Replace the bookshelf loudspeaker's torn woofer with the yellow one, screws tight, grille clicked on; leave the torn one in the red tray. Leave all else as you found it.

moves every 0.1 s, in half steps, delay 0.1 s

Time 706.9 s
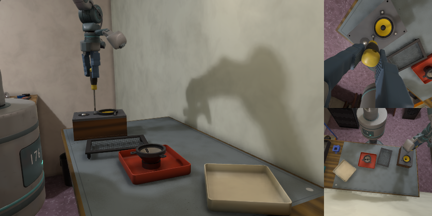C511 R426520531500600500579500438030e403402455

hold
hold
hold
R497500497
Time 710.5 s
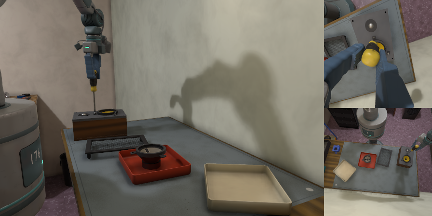C511 R426522539499600501534500594030e403408462

R509502479500614500500
R506502476498616501500
R501502476498616501500
R496502478497606499500
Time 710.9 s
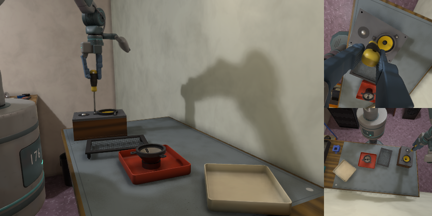C511 R428522536500600502594500534030e404406459

R496502484496566500500
R496502491
R498502494498504501500
hold
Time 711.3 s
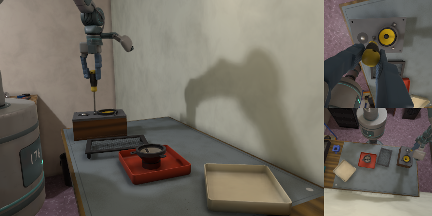C511 R427522534500600501600500494030e404405458

hold
R499492496
R499484498498490501500
R500484506500450500500
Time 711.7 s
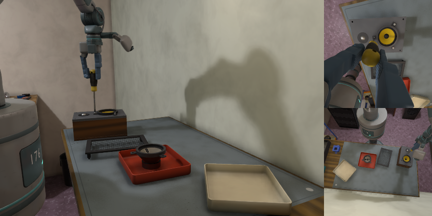C511 R427521534500600501600500495030e404404458

R500492515500408500500
R497498519500390500500
R492498518502386499500
R486498514504386500500
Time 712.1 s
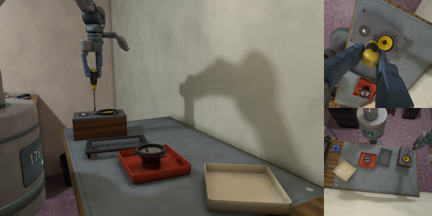C511 R427520537500600499581500559030e404406460

R483498511503386501500
R482498509501384502500
R481496506500384500500
R478496500503386501500
